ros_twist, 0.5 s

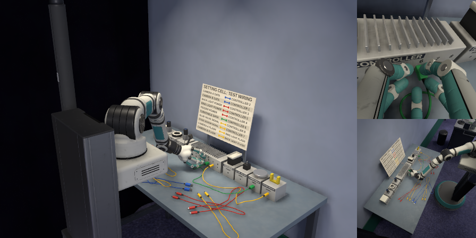R 712 316 872, 78 -39 -48, -62 -57 -54, 29, tips 0 -21 146, 21 -7 147, 13 17 146, -14 20 147, -20 -7 146. Base. Camera -461 -951 1748, 58 74 -34, 78 -62 0

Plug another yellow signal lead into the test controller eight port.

twist: {linear: {x: -0.074, y: -0.022, z: 0.088}, angular: {x: 0.18, y: 0.33, z: 0.22}}
gripper: {position: 0.015}
thumb: {thumb_x: 0.000, thumb_y: 0.009, thumb_z: -0.002}
index: {index_x: -0.011, index_y: 0.004, index_z: -0.005}
middle: {middle_x: -0.008, middle_y: -0.009, middle_z: -0.003}
ring: {ring_x: 0.010, ring_y: -0.013, ring_z: -0.004}
little: {little_x: 0.011, little_y: 0.004, little_z: -0.003}
cmd_vel: {linear: {x: 0.000, y: 0.000}, angular: {z: 0.000}}
